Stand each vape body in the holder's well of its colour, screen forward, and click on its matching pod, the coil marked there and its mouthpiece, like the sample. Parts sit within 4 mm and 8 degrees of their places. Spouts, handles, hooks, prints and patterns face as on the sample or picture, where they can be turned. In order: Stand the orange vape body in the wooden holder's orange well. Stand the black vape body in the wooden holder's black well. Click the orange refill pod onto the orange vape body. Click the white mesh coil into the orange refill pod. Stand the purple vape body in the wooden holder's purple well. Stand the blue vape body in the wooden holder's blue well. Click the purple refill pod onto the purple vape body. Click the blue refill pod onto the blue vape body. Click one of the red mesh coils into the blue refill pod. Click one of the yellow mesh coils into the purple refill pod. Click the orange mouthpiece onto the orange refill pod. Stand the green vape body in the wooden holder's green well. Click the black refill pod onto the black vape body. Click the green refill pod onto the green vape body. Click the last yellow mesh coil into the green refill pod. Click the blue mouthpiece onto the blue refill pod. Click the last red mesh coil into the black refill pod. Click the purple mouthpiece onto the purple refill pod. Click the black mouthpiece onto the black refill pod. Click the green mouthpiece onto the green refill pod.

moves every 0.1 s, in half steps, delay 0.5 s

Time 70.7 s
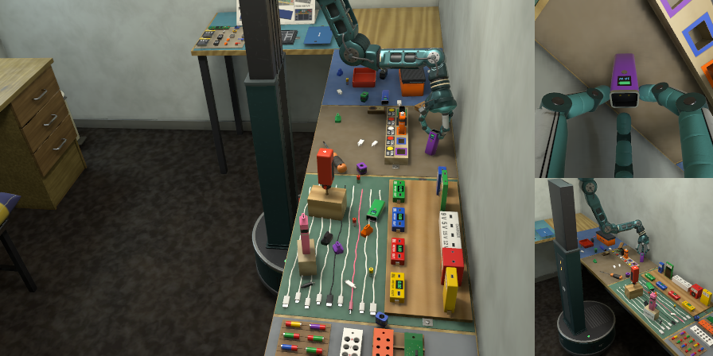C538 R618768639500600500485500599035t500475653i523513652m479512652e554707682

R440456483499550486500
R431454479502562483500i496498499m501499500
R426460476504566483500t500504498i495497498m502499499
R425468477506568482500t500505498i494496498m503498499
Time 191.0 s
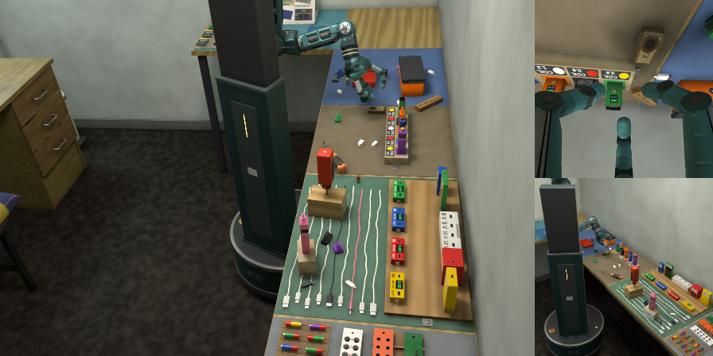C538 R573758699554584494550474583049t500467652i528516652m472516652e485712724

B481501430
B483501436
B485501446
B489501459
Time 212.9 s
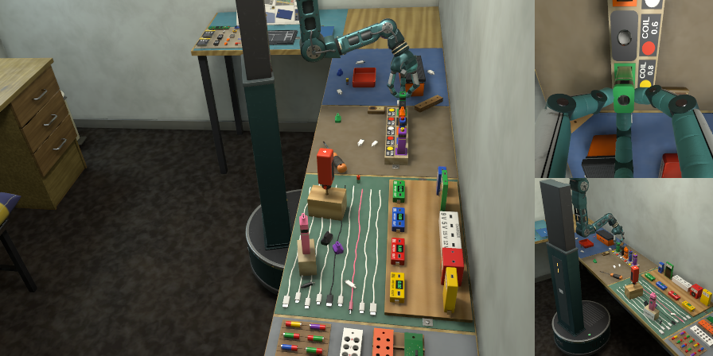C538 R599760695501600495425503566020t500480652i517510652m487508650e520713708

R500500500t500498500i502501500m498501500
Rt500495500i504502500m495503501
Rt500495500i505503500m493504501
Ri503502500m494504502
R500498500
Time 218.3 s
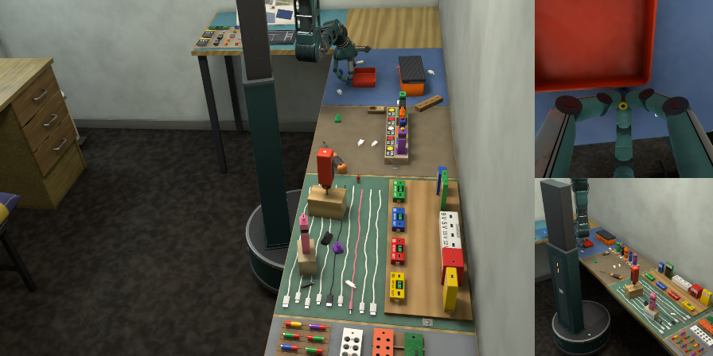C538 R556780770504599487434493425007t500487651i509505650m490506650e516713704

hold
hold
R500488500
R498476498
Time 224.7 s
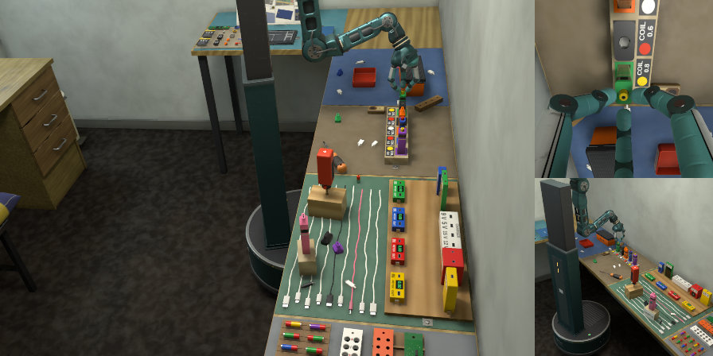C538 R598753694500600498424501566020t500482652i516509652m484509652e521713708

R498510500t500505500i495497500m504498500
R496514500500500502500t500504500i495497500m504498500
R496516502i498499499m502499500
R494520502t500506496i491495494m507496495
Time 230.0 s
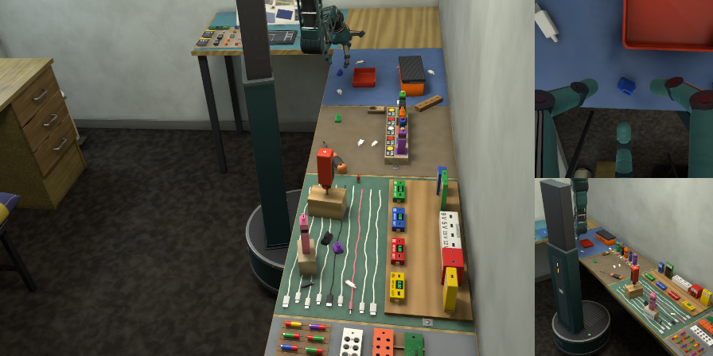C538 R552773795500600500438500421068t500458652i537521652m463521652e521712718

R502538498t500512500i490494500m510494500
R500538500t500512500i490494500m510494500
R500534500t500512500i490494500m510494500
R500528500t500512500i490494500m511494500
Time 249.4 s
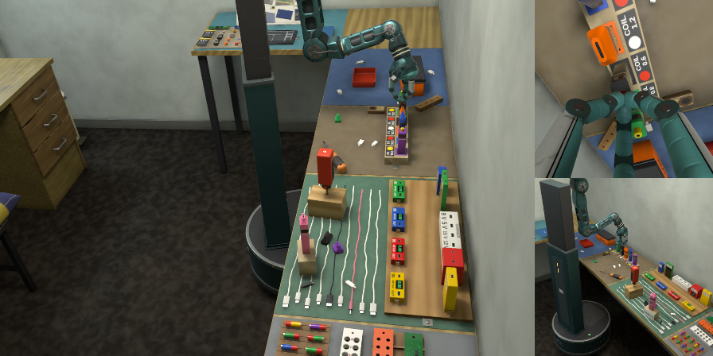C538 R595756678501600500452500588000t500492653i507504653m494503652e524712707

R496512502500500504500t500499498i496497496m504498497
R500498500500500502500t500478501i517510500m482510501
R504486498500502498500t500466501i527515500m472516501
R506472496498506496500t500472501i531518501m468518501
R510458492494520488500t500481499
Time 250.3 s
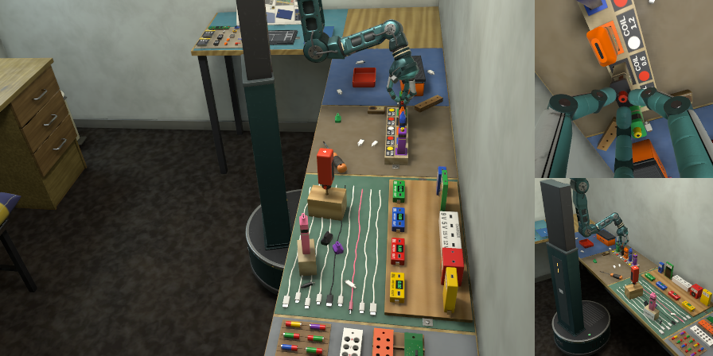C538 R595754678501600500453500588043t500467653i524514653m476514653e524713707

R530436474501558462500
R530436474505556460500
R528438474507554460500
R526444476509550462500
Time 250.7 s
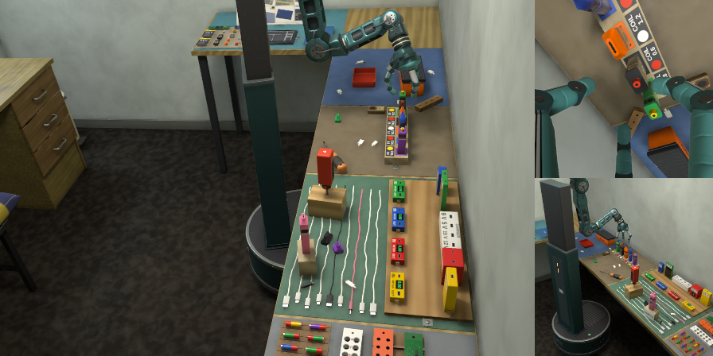C538 R599744675513599495474508596074t500454652i539523653m461523653e526712707

R522454480509540468500
R516468486508528478500
R510480492506516486500
R504490496502508492500
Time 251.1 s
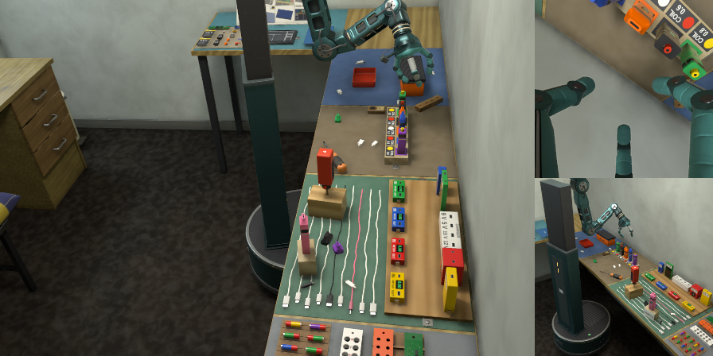C538 R607729669538591484523508597075t500454652i540523653m460523653e534711705

hold
hold
hold
B499500502
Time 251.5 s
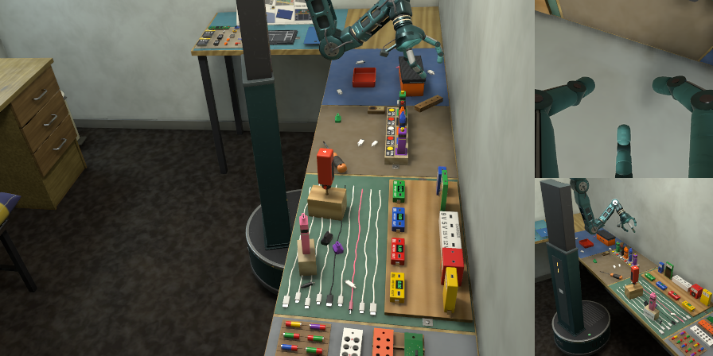C538 R611720665550583477547496588075t500454652i540523653m460523653e538710704

B498500509
B496500519
B494500531
R500500502 B491500541
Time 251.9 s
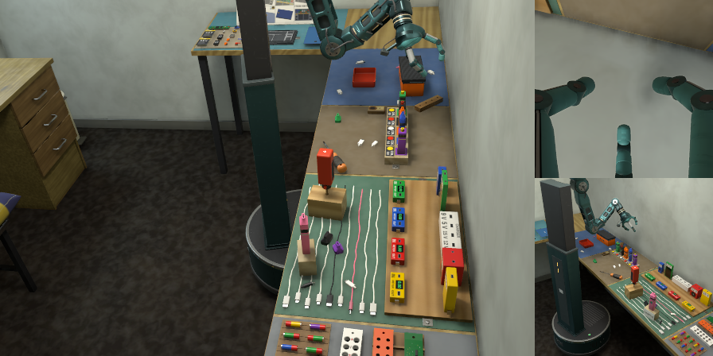C538 R611719665552582476550493586075t500454652i540523653m460523653e538710704

B489500550
B487499558
R498498502 B486499565
B484499571
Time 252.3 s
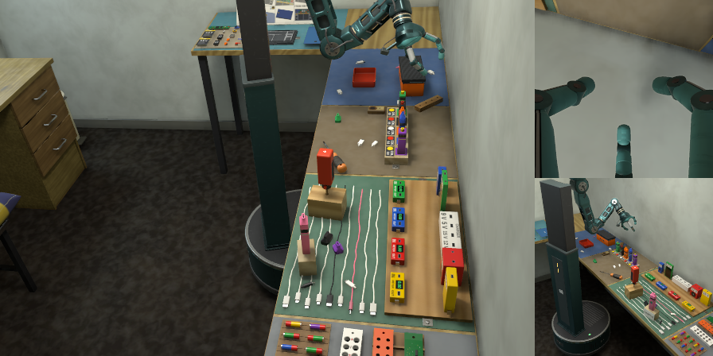C538 R612719669553582478547493588075t500454652i540523653m460523653e538710705

R500500502500498500500 B483499575
B482499580
B482499583
B481498585
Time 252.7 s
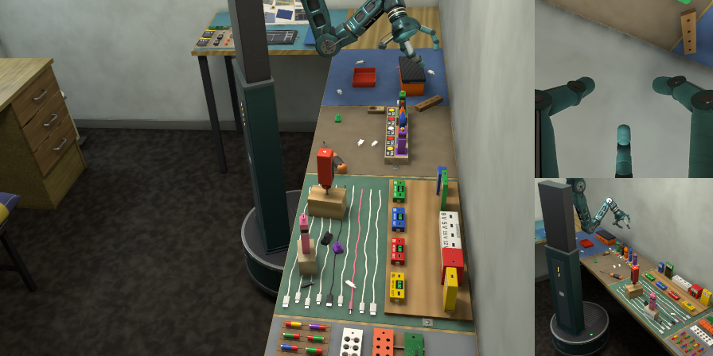C538 R612719686556582486533493594075t500454652i540523653m460523653e533710710

B481498585
B482498582
B483499578
B483499575
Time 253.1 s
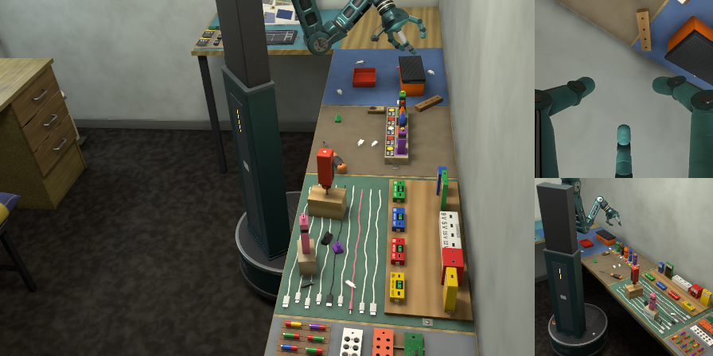C538 R606719711557582499511494599075t500454652i540523653m460523653e525710716

B484499570
B486499564
B488499556
R501500499 B490499547
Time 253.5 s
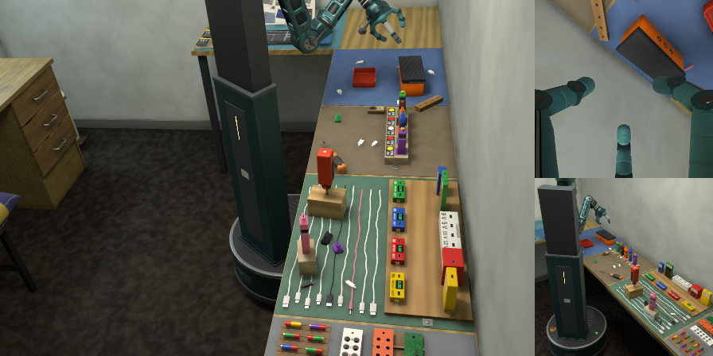C538 R595719735556582513486494599075t500454652i540523653m460523653e514710721

B492499537
B494499527
B496499517
R503500498500502500500 B497500507
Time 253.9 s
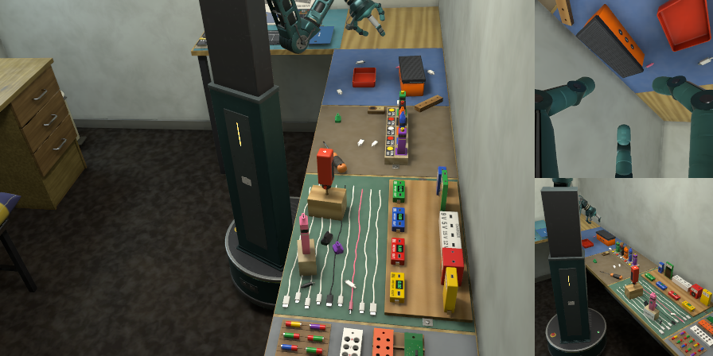C538 R581719752552582524467494594075t500454652i540523653m460523653e504710723

B494500501
B486500500
R499500498 B476500500
B465500499
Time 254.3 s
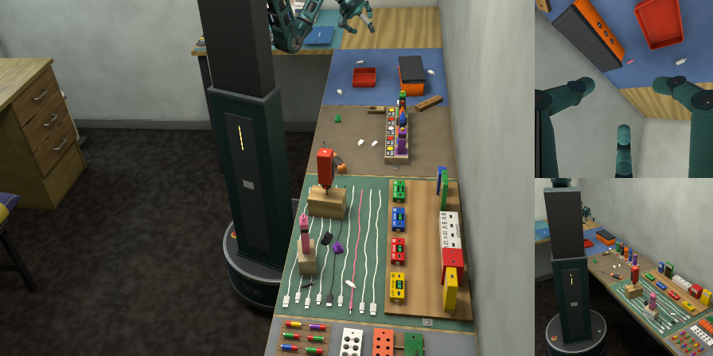C538 R572719760549582529457494590075t500454652i540523653m460523653e498710723

B456500498
B447500499
B441500499
B436500500
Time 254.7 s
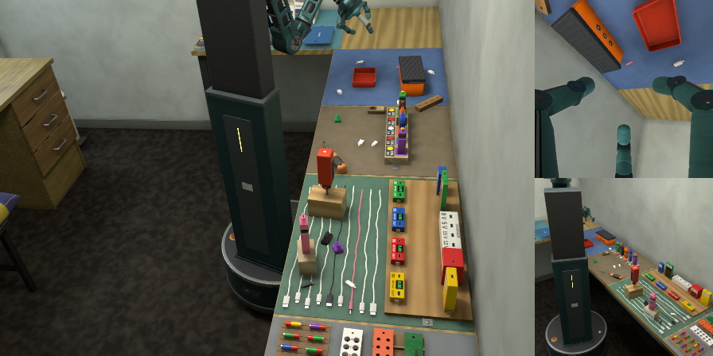C538 R570720757549582529458494590075t500454652i540523653m460523653e495710719

B432500500
B429500500
B429500500
B430500500
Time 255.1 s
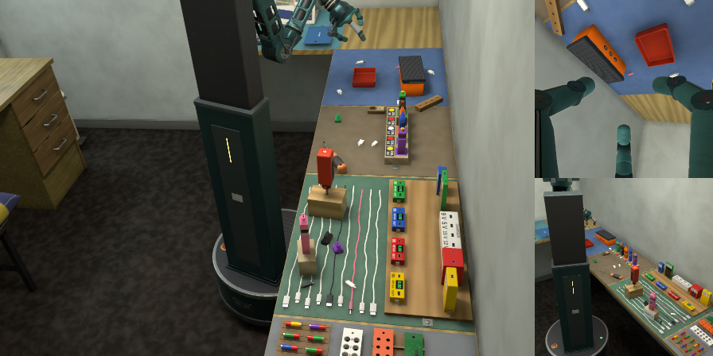C538 R560719741549582529458494590075t500454652i540523653m460523653e488710706

B433500501
B437500501
B443500501
B450500500
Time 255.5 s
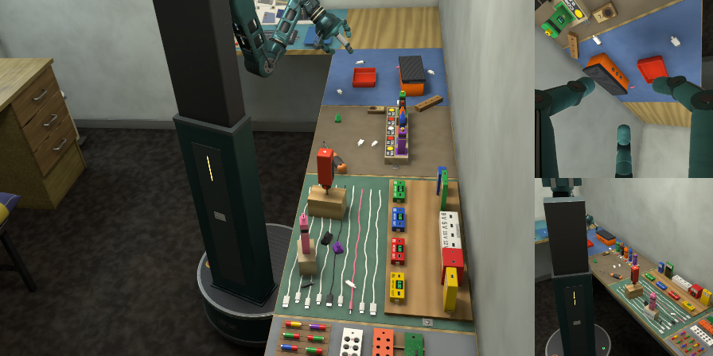C538 R546719716549582529458494590075t500454652i540523653m460523653e473710682

B458500500
B467500500
B477500500
B488500500
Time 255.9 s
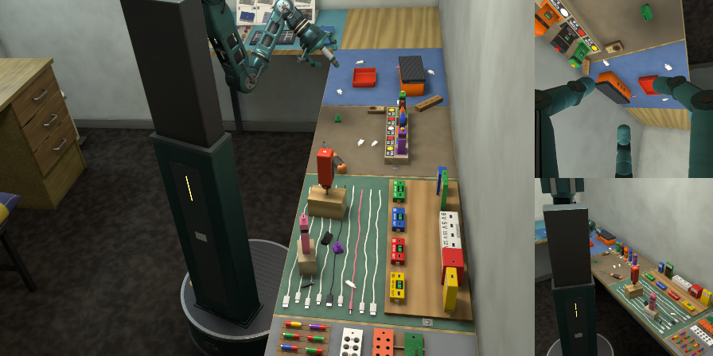C538 R530719690549582529457493590075t500454652i540523653m460523653e456710653

B497500499
B501500493
B502500485
B503500475
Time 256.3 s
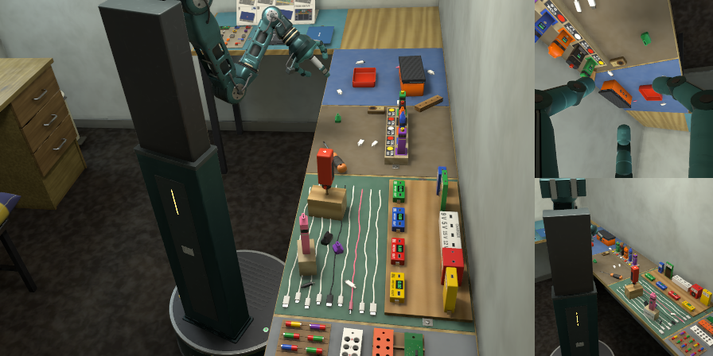C538 R523719678550582529457493590075t500454652i540523653m460523653e449710642

R499498496 B504500466
B505500457
B505500449
B506499443
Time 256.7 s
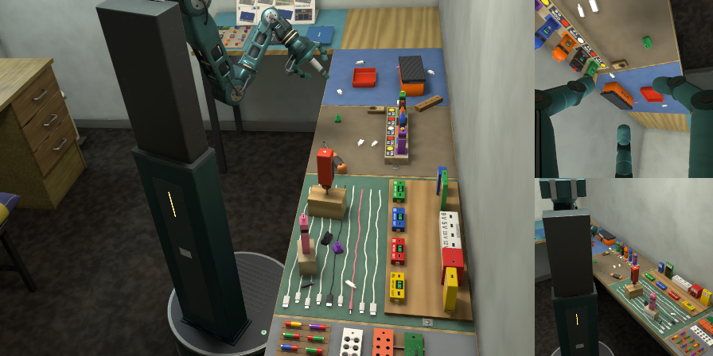C538 R523719676550582528459494591075t500454652i540523653m460523653e448710639

B507499437
R500500497 B508499431
B508499426
B508499421
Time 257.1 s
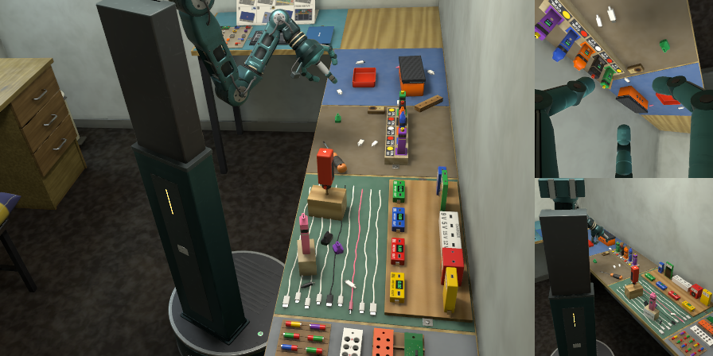C538 R531719666553582523469493595075t500454652i540523653m460523653e452710638

B509499419
B509499416
B510499414
B509499414
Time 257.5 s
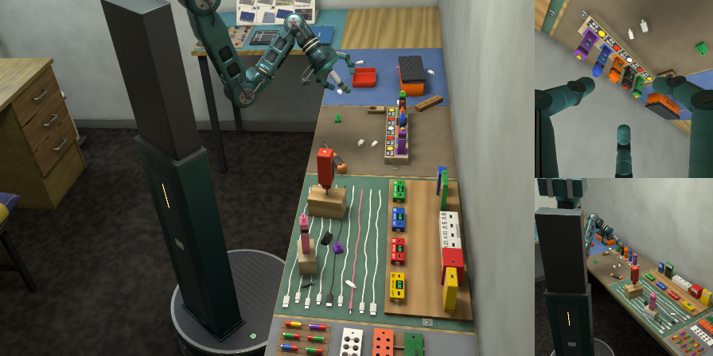C538 R542719647556582513487494599075t500454652i540523653m460523653e459710634

B509499415
B509499417
B509499420
B508499423
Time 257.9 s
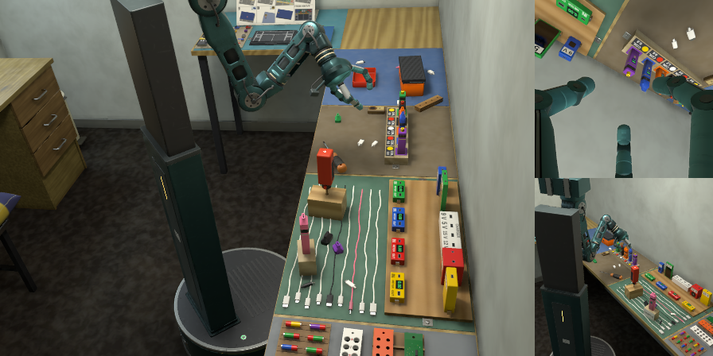C538 R550719617557582497514494599075t500454652i540523653m460523653e468710626

B508499427
B507499431
B507499438
B506499444
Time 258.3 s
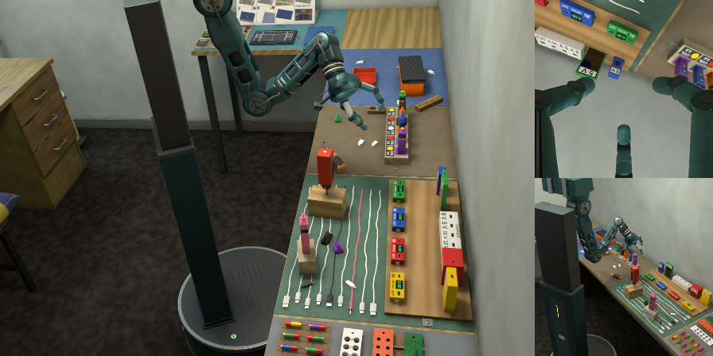C538 R551719589555582483538493592075t500454652i540523653m460523653e473710618

B505499451
B504499459
R500500502 B503499468
B502499476
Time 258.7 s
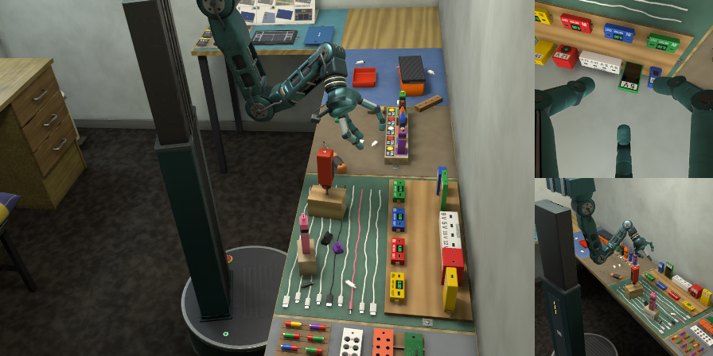C538 R547719568551582474554493584075t500454652i540523653m460523653e476710612

B501499485
R500498502
hold
hold
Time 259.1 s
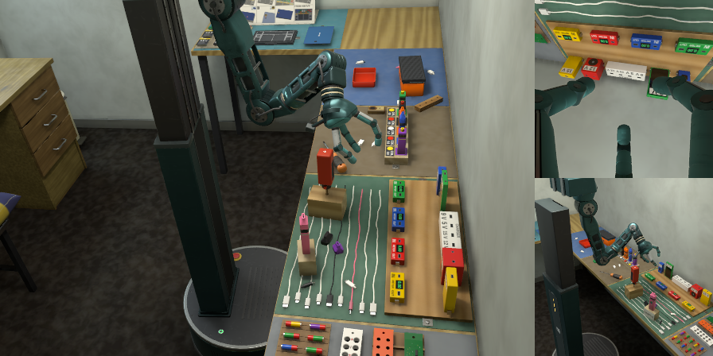C538 R542719553547582467565493576075t500454652i540523653m460523653e477710606

hold
hold
R498508492504506497500 B500500500
R498518482509512494500
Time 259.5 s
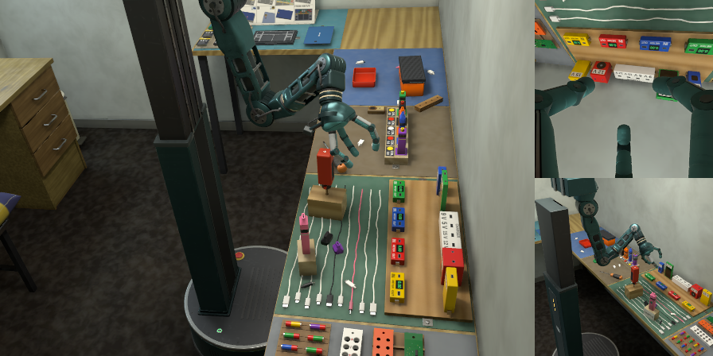C538 R540719550546582465567493574075t500454652i540523653m460523653e477710604

R497532466516524491500
R496548452522534487500
R496562440529544484500
R495572436533552481500
R494574440534556479500
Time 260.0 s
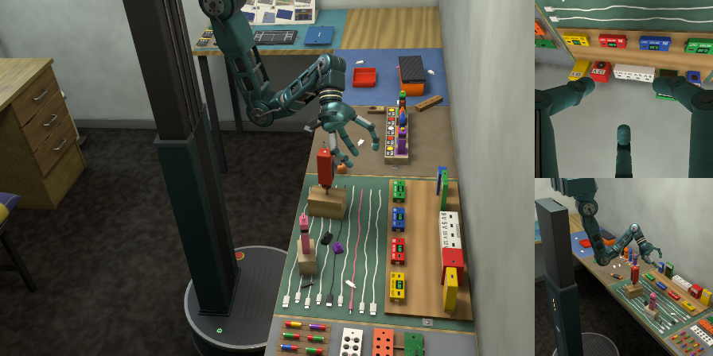C538 R540720549546582466569491572075t500454652i540523653m460523653e477710604

R493572446534558479500
R496568458533558481500
R495564466533558483500
R495560475534560485500
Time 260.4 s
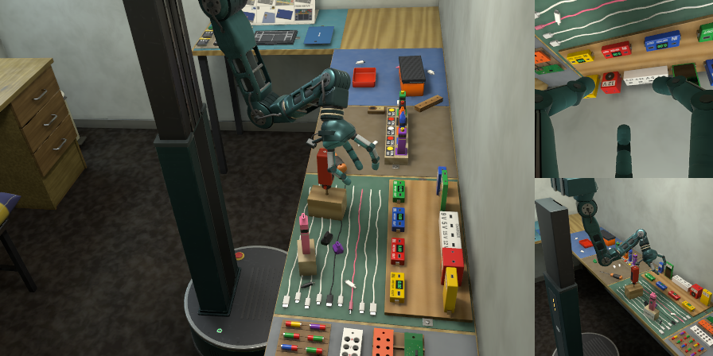C538 R540729540546583468581476553075t500454652i540523653m460523653e479709599

R494556481532560487500
R493550487532560487500
R494542489533560489500
R491536494533560491500
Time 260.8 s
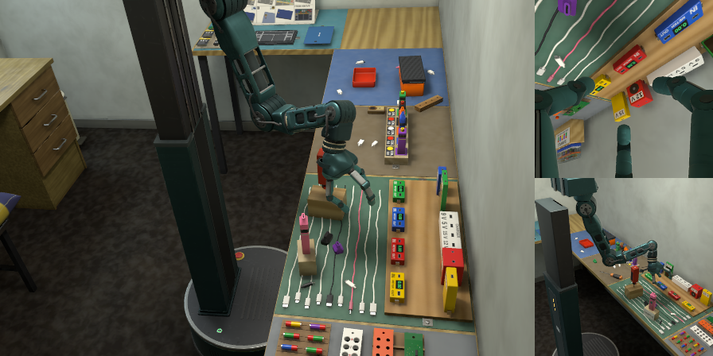C538 R539746528545584470589454502075t500454652i540523653m460523653e482706589

R489530496533560493500
R487526498532562498500
R488520500533562499500
R486518503531562500500
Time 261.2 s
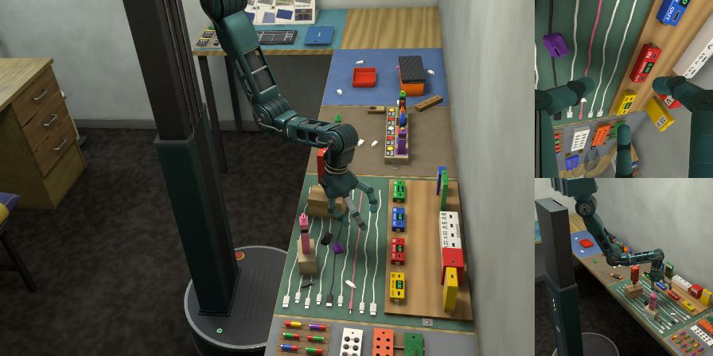C538 R537758525541587472574451454075t500454652i540523653m460523653e484703582

R485514505529562502500
R483512508527564505500
R483510506526564505500
R481510506524564507500
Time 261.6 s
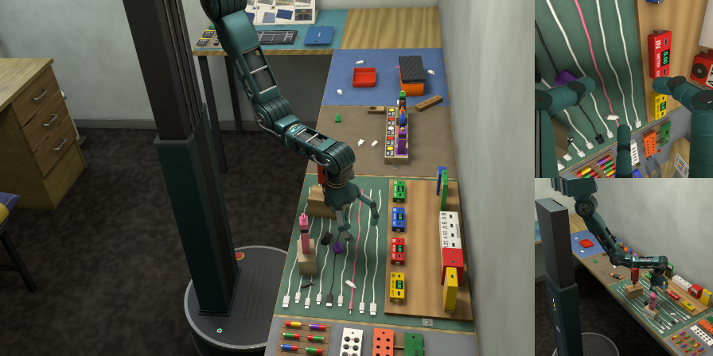C538 R535764524533591476548462421075t500454652i540523653m460523653e485700577

R481510508524564509500
R479510506522566510500
R476510505518564511500
R476512505515558511500
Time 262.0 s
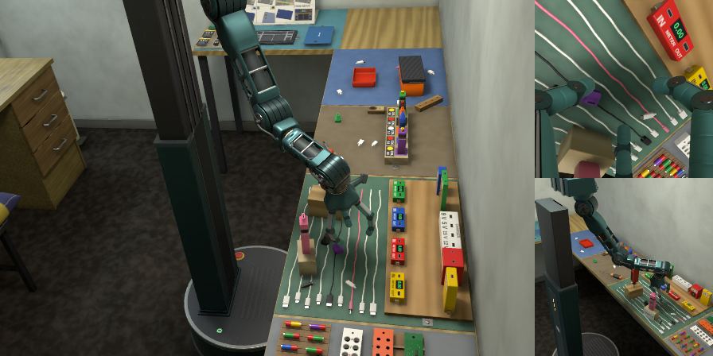C538 R532767525522596483506481402075t500454652i540523653m460523653e485698572

R480512504513548512500
R484512503508534509500
R490512502503522505500
hold
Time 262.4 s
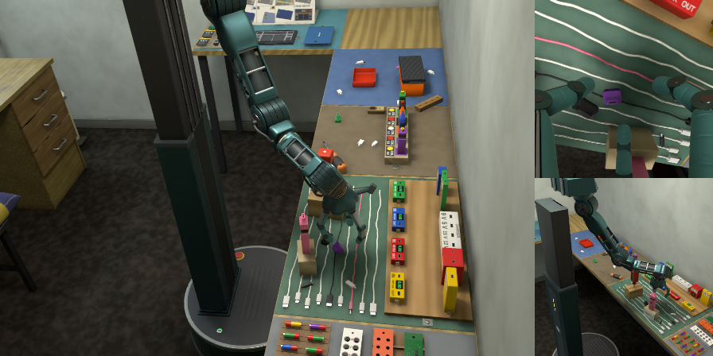C538 R528769527510599492462497408075t500454652i540523653m460523653e482698571

hold
R500500500500500500500
hold
R500502500t500503500i497498499m502499500
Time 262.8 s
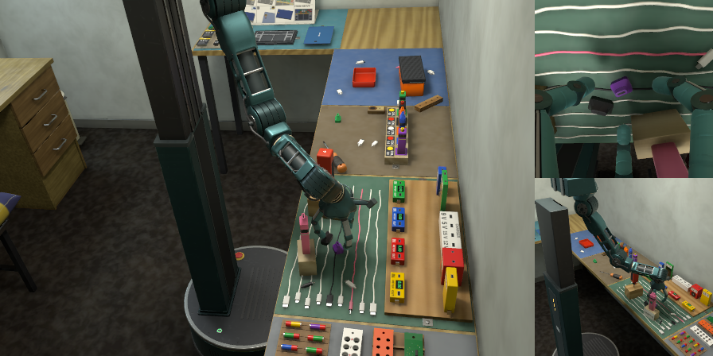C538 R523772528501600500432500427075t500454652i540523653m460523653e480699572

R500514498500502500500t500508500i492496499m507496500
R500528498500504500500t500512500i489494500m510494500
R500536500t500512500i490494500m511494500
R500538502t500512500i490494500m511494500
R500534500t500512500i489494500m511494500
R500526500t500512500i490494500m511494500
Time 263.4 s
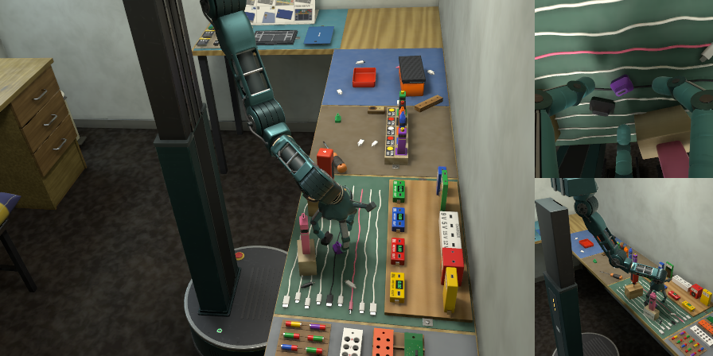C538 R522773528500600500429500430073t500455652i538522652m461522653e480699572

R500518500t500502499i497498499m503498499
R500510500t500506498i493496497m508496497
Rt500508497i490494495m511494495
Rt500509497i490494496
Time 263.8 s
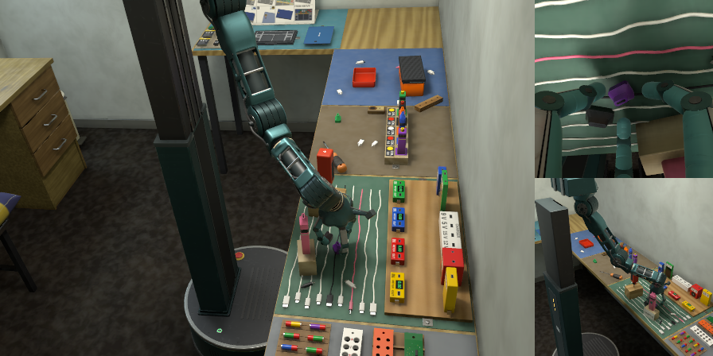C538 R522780528500600500427500431047t500469652i527516652m472516653e481698570

Ri493496497
Rm510494496
hold
hold
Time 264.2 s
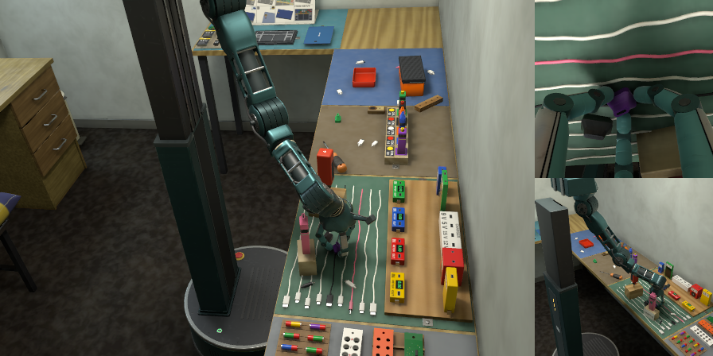C538 R522784528500600500427500431028t500478652i519511651m480511652e482696568

R500492500
R502478502500502500500
R515458511t500507498i496497498m508495497
R528444525500504500500t500505498i497498499m506495497
R546440548500506500500t500506498m506495497
R561444569500508500500t500507497i495497497m508494496
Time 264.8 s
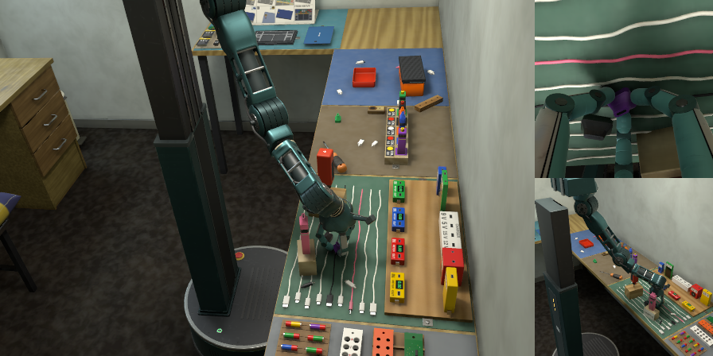C538 R522783528500600500427500431024t500479652i516509651m481511652e482696568

R566454584500510500500t500508497i494496497m509493496
R563462591500512500500i494495497m509493496
R558466594502512500500i494496497m509493496
R554468597502512500500t500507497i496497497m507494496
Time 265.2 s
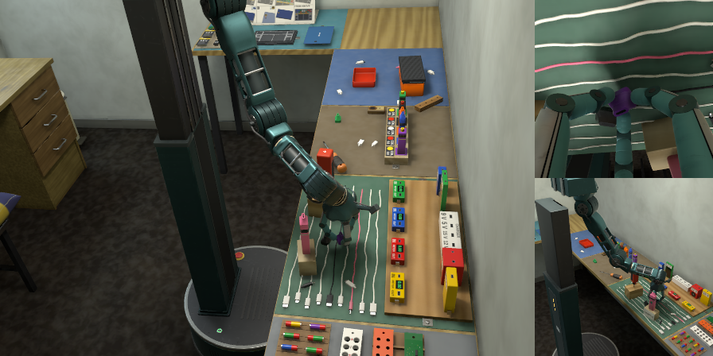C538 R526774531500600500426500433025t500479652i516509651m481511652e481700573

R555470599502512500500i495496497m508493496
R555472599500512500500t500505498i497497499m505494497
R557472599500512500500i497497499m505494497
R557474599502510500500i497497499m505494497
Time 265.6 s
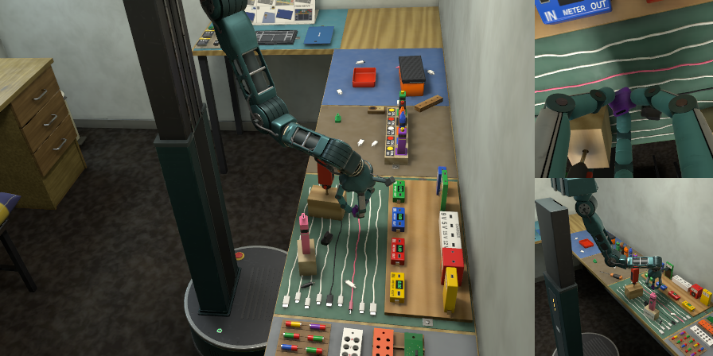C538 R540765549500600499421499439024t500479652i516509651m481511652e482705586

R556472597502510498500i497497498m505494497
R556472597500512498500i497497498m505494497
R555474599500512500500i497497498m505494497
R555474599502512500500i497497499m505494498
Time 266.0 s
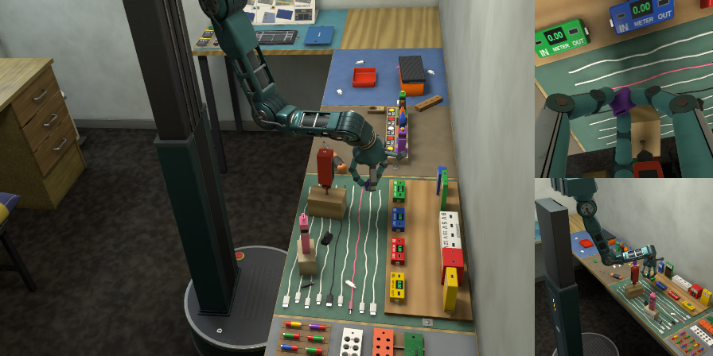C538 R551759569499600500416499446025t500479652i516509651m481511652e482708595

R555474599502512500500t500506498i497497499m505494498
R557474599500512498500i497497498m505494497
R555476599500512500500i497497498m505494497
R554478597502510500500i497497498m505494497
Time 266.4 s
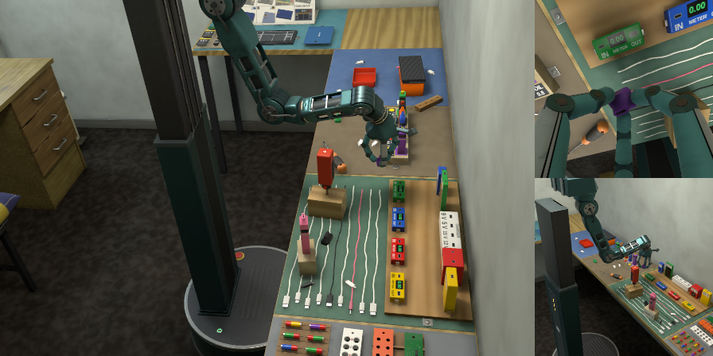C538 R565752592500600499411499453025t500479652i516509651m481511652e487707604

R551482590502510500500i497497498m505494497
R542488577500508498500i498497498m505494497
R529498551500506498500i498497498m505494497
R516504529i498497498m505494497
